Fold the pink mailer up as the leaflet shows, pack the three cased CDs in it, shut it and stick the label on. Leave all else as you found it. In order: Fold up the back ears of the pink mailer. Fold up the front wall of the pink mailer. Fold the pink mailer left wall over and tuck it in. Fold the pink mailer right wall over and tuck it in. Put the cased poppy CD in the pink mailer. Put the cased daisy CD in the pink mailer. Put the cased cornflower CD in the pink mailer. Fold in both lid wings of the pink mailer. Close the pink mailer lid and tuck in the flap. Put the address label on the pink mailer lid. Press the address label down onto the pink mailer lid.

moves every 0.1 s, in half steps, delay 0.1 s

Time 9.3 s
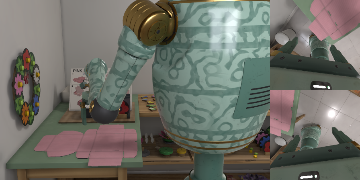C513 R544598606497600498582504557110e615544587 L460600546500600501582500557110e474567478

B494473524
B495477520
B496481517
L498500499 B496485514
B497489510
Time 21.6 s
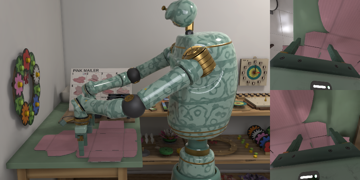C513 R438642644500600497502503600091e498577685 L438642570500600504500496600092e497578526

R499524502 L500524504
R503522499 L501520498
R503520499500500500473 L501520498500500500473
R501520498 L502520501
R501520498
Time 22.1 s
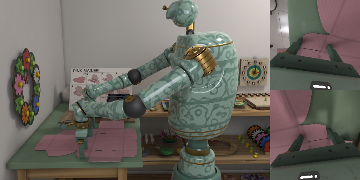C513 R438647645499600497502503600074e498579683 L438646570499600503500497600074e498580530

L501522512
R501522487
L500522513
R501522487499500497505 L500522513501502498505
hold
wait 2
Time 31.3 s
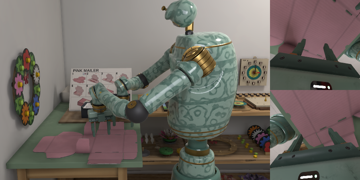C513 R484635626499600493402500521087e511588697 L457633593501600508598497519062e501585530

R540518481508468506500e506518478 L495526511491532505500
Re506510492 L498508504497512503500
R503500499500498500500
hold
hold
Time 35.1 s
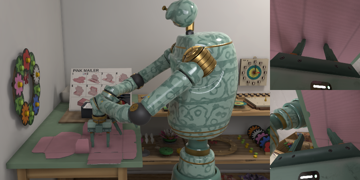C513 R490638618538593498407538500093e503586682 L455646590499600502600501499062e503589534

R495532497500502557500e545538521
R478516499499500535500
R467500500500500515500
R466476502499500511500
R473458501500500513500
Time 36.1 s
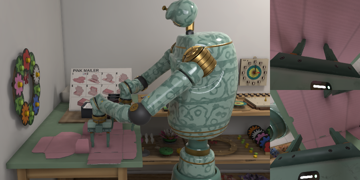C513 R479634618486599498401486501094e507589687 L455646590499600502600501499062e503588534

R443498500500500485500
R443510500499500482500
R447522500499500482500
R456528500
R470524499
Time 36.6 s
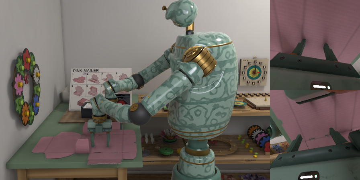C513 R465635618499600498400499501094e502585681 L455646590499600502600501499062e503589534

R506478501500500500500
R546432506500500500476
R572434524e502480558
R587462546e518492572
R597486562e532500583
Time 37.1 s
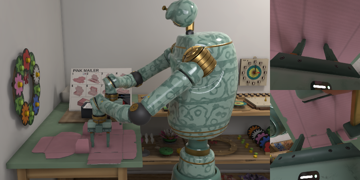C513 R470627620499600497400499501070e501582685 L455646590499600502600501499062e503588534

R602498571
R603504574
R602508571
R591526560
R576540546e568522549
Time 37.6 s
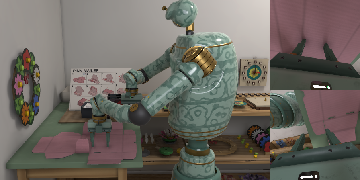C513 R496626637499600497400499501070e513582708 L455646590499600502600501499062e503589534

R544530525
R516512509
R502502501
hold
R494502493498500499517
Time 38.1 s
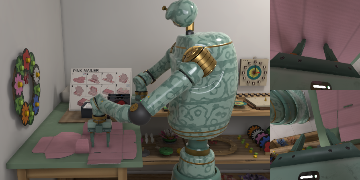C513 R507632643499600498400499501070e522585714 L455646590499600502600501499062e503589534

R473510463500500500500
R451520429501500503500
R442524412501498503500
R441526413498498504500
R446534422e482532419
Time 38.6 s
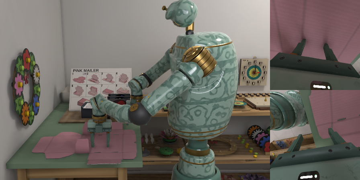C513 R499635631499600498400499501087e514589701 L455646590499600502600501499062e503589534

R455542435500500504500
R474540461 L502520501
R491532485 L502522501
R498526499
R497524501
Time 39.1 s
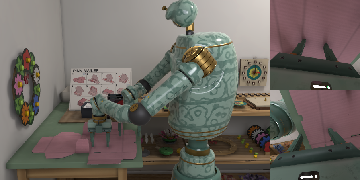C513 R490644617497600499400497500087e512595687 L455646590499600502600501499062e503589534

R496522500
R496520498498500499474
R496518500
R498520499 L502524501
hold
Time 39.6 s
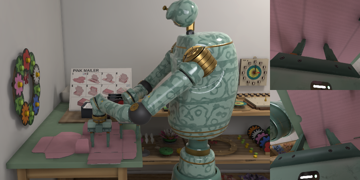C513 R490647617496600498400496500067e514596687 L455646590499600502600501499062e503588535

R491520500
hold
R491520500500502500505
hold
hold
hold
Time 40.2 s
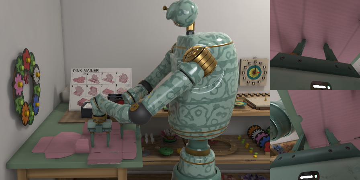C513 R490648617496600498400496499066e514596686 L455646590499600502600501499062e503589535

hold
R488514501499500484500
R488508501499500469490
R488506503500500462500
R486506502500500462500
R483504503500500461494
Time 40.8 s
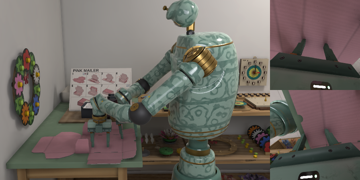C513 R490646617516599498401516499063e510593684 L455646590499600502600501499062e503589535

R496502498499500497506 L496504500
R499498497
hold
L500504500500500500500
hold
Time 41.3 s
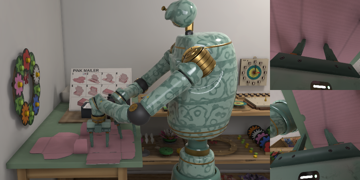C513 R489645617517598499402517499062e508592684 L455646590499600502600501499062e503589534

hold
R501494498
R500486500499500502526
R495490502499498511500
R491500505502498521500
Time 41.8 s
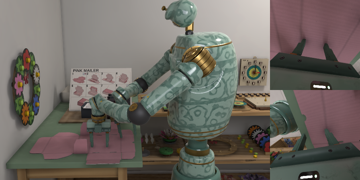C513 R489644617516599498401516499080e508592684 L455646590499600502600501499062e503588535

R489508504501498527500
R488510503501496527500
R492514503501498518500 L502508501
R497520501 L502512501
R500526500 L502516501
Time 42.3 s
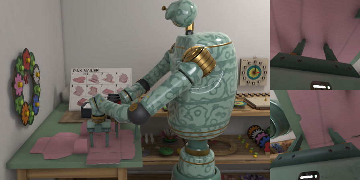C513 R486646618497600500400497497088e511594686 L455646590499600502600501499062e503588535

R498524499500498500473 L502520501
R498520499
R496522500500500500500 L502522501
R491522500
hold
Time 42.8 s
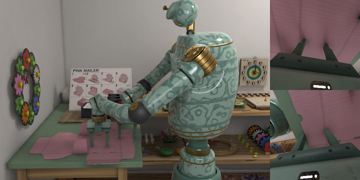C513 R487648618496600500400496496065e512594686 L454646590499600502600501499062e503588536

R491520500499502497500
R491518500499502493506
R491518500501502489500
R491516500500502485500
R491514500499502482500
R491514500500502480500
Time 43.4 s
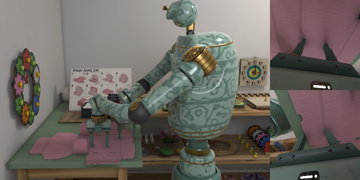C513 R487647618501600500400501496065e511594685 L454646590499600501600501499062e502588535

R488512501501502478500
R488512501502502477500
R488510501500500476500
R488510501499500478500
R488512501500500485500
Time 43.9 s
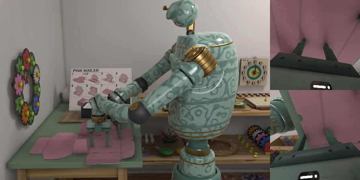C513 R487645618519598500402519496064e507591683 L454646590499600502600501499062e502588535

hold
hold
R488514501501500489500
R488510501501500483500
R488508501501500478500
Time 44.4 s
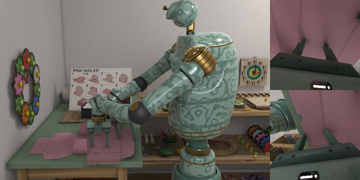C513 R487645618525597500403525496064e506590681 L454646590499600502600501499062e502588535

R488506501502500477506
R486506502501500474500
R486506502501500474500
R486506502501500474500
R486506502503500475500
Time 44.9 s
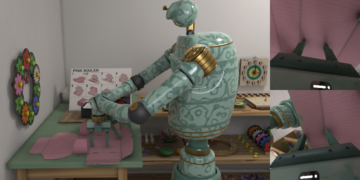C513 R486643618546589501412546497063e502586676 L454646590499600502600501499062e502588535

R486506502502500472500
R486506502502500472500
R483506503504500473500
R485506504502500477500
R489496504501500494500
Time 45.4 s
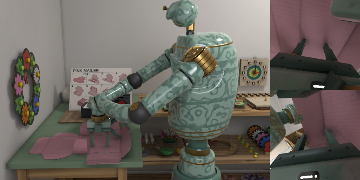C513 R484640618568573501427568497062e498582665 L454646590499600502600501499062e503588535

R496484505500500513514
R497502501499500497500 L497502503500500500500
R499510497 L497502501
R502508496501500494500
hold
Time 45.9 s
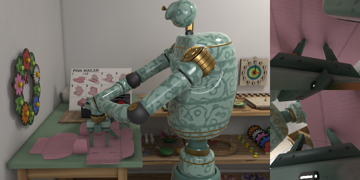C513 R483639618570571501429570497074e497580663 L454646591499600501600501499062e502588536

hold
R499500497497498505500
R498492495499498513505
R504488495498500523500
R512490499497500531516
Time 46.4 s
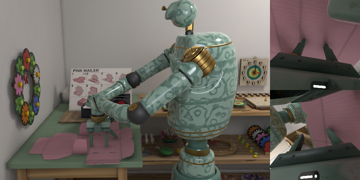C513 R483638617565576502424565497079e497580665 L454646591499600502600501499062e502588535

R517496501496500538500
R517504501497500540500
R512518499497500540500 L500506500
R505534498499500537500 L500508500
R501538498497500536500e535540520 L500510500
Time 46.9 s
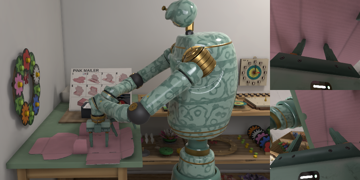C513 R486639617537593501407537496093e501584680 L454646590499600502600501499062e502588535

R498534499497500536500e537540519 L500514500
R497526501499500537500
R494520499499502535500
R481510498499500522500
R470496499498500508500
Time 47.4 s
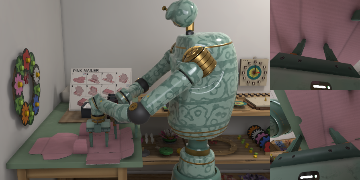C513 R486647617502600500400502496093e509592685 L454646590499600501600501499062e502588536

R467476500498500508500
R471460500500500515500
R470456499500500520500
R465460499499500517500
R454468499499500511500
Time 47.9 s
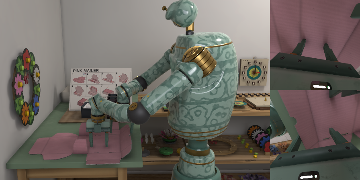C513 R479639617490599499401490496094e507590686 L454646591499600501600501500062e502588536

R445476499
R439486498501500494500 L503514499
R435498497502500486500
R437510498501502483500
R445522499501502483500
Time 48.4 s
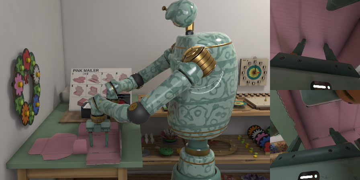C513 R465635617494600499400494496094e502585682 L454646591499600501600501500062e502588536

R452530500
R467526500501500498500
R504480502
R542434508501500503476
R571432528
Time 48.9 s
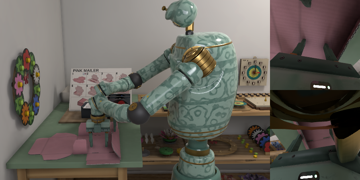C513 R458637616502600499400502496094e499583675 L454646591499600502600501500062e502588536

R585458550e520494582
R593484567
R598496574
R601500577
R599504576
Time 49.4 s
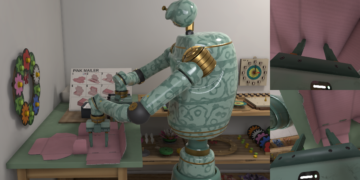C513 R483627631499600499400499496070e505581697 L454646591499600502600501500062e502588536

R589522565499500497500
R576538550e566522552
R545528527
R517510510
hold
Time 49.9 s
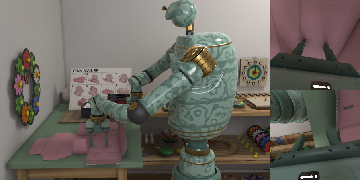C513 R501633644500600499400500496070e519583713 L454646591499600501600501500062e502588536

hold
R498500499
hold
R496520500500498500500
R489556504500496500500
R474562504500496500500
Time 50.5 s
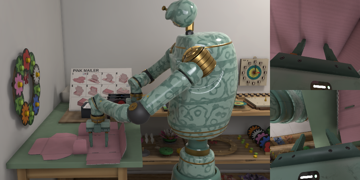C513 R500636644500600499400500495070e520584713 L454646591499600502600501500062e502588536

R453534502
R436508495
R432500491500500500500
R433500483
R437500473
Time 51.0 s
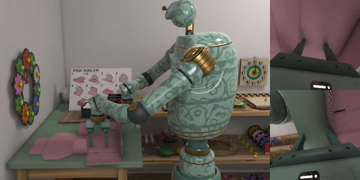C513 R488642644501600499400501494070e519587709 L454646591499600502600501500062e502588536

R449500463
R463498456
R478500452
R491498452
R504500453e489512462
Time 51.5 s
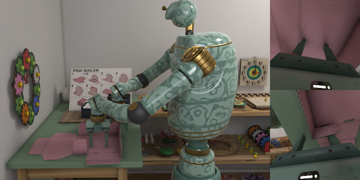C513 R476642634501600499400501494070e510587697 L454646591499600501600501500062e502588536

R516500455e494514466
R528500458e497510472
R536498464e500508480
R544498472
R548500482
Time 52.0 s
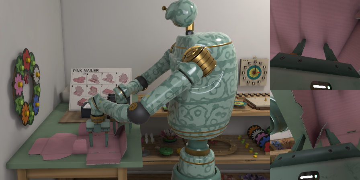C513 R482642622500600499400500494070e509590689 L454646591499600502600501500062e502588536

R519496493
R462486507
R425480510
R424480503
R444480498
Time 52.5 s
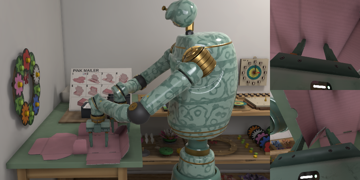C513 R477639622501600499400501494070e507588688 L454646591499600502600501500062e502588536

R463480499
R479464502 L502504496498498499500
R486434502 L498488490498490499500
R467432509501500498540e474460499 L508478497499488497500
R435458516502498496500e478470486 L535476516
